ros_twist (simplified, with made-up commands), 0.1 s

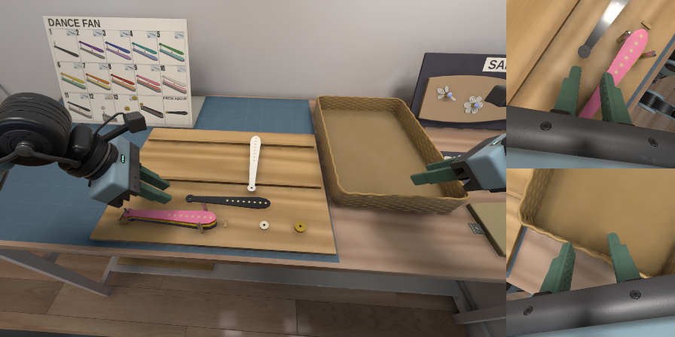R 489 -310 121, 42 29 -86, 56 -83 -1, 39. L 447 199 80, 18 -44 -88, -92 -38 0, 24. Base. Camera 215 4 433, 65 4 -76, 6 -100 0

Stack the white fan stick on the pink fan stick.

right_twist: {linear: {x: 0.000, y: 0.000, z: 0.000}, angular: {x: 0.00, y: 0.00, z: 0.00}}
right_gripper: {position: 0.040}
left_twist: {linear: {x: 0.043, y: -0.106, z: -0.002}, angular: {x: 0.01, y: -0.01, z: 0.73}}
left_gripper: {position: 0.024}
cmd_vel: {linear: {x: 0.000, y: 0.000}, angular: {z: 0.00}}
